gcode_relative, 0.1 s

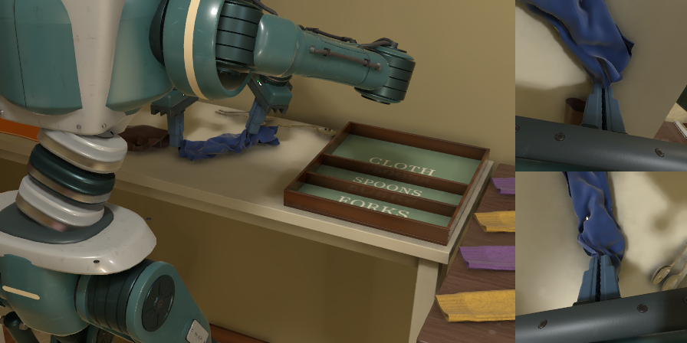R 477 -94 53, 1 35 -94, 67 69 27, 2. L 400 45 28, -1 0 -100, -100 6 1, 2. Base. Camera -886 -650 719, 82 33 -46, 38 -93 1

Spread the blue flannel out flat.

T1 G91 G1 X1.1 Y-5.5 Z-3.6 A-0.5 B-0.2 C0.7 S4.6
T2 G91 G1 X0.0 Y0.0 Z0.0 A0.0 B0.0 C0.0 S0.0
